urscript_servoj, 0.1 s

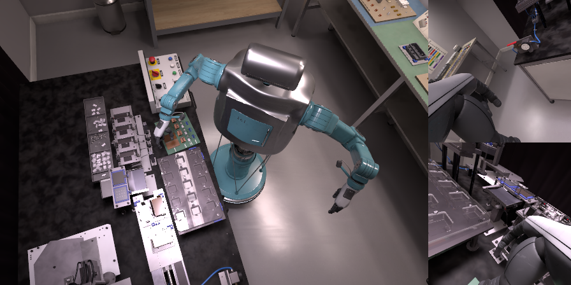R joints -40 26 28 133 41 -53 25, 287 -365 297, 12 31 -94, 94 -34 1, 41, tips 15 9 125, 15 85 125, 6 44 74. L joints -30 38 65 138 70 -91 -1, 265 465 464, 0 0 -100, -100 -1 0, 39, tips 15 -10 124, 15 -84 125, 6 -44 74. Torso joints 360. Base. Camera 798 84 1634, -42 -15 -89, -45 89 6
servoj([-0.6993, 0.4567, 0.4815, 2.3223, 0.7088, -0.9287, 0.4381]) # right
rq_move(147) # right
set_thumb([0.015, 0.009, 0.125]) # right
set_index([0.015, 0.085, 0.125]) # right
set_middle([0.006, 0.044, 0.074]) # right
servoj([-0.5214, 0.6710, 1.1270, 2.4032, 1.2241, -1.5891, -0.0091]) # left
rq_move(151) # left
set_thumb([0.015, -0.010, 0.124]) # left
set_index([0.015, -0.084, 0.125]) # left
set_middle([0.006, -0.044, 0.074]) # left
set_torso([0.360])
set_base([0.000, 0.000, 0.0000])

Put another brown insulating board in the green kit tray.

servoj([-0.5314, 0.6286, 0.4199, 2.3240, 0.7982, -1.0605, 0.4700]) # right
rq_move(148) # right
set_index([0.015, 0.084, 0.125]) # right
set_thumb([0.014, -0.009, 0.124]) # left
set_index([0.015, -0.083, 0.125]) # left
set_base([0.000, 0.000, -0.0002])
